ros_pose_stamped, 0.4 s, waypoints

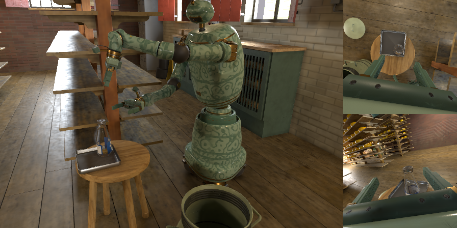R 697 140 733, 84 55 0, 55 -84 -1, 110. L 770 192 902, 33 -3 -94, -8 -100 0, 72. Camera 914 1378 1180, -35 -87 -36, -93 37 0
right_pose: {position: {x: 0.6972, y: 0.1400, z: 0.7326}, orientation: {x: -0.679, y: -0.199, z: -0.677, w: 0.204}}
right_gripper: {position: 0.1100}
left_pose: {position: {x: 0.7698, y: 0.1918, z: 0.9021}, orientation: {x: 0.985, y: -0.042, z: 0.169, w: 0.006}}
left_gripper: {position: 0.0720}

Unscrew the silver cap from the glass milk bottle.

right_pose: {position: {x: 0.6983, y: 0.1405, z: 0.6354}, orientation: {x: -0.695, y: -0.195, z: -0.660, w: 0.209}}
left_pose: {position: {x: 0.7719, y: 0.1916, z: 0.8223}, orientation: {x: 0.986, y: -0.042, z: 0.163, w: 0.005}}
